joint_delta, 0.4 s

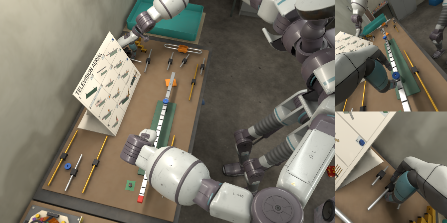R joints 116 68 -119 90 63 -30 43, 764 -521 31, 0 0 -100, 100 -4 0, 26, tips 21 25 154, 22 89 155, 9 54 93. L joints 110 47 -100 91 123 -63 -73, 692 159 118, 0 1 -100, 26 97 1, 21, tips 20 -29 152, 24 -87 156, 9 -54 92. Torso joints 467. Base. Camera 731 687 1119, -11 -58 -80, -99 13 5

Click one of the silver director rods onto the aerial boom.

R480495523521387426694489t500508500i501492500m500500500 L514545473567443617676499t501500501i499501500m500500500 T501 B500500500
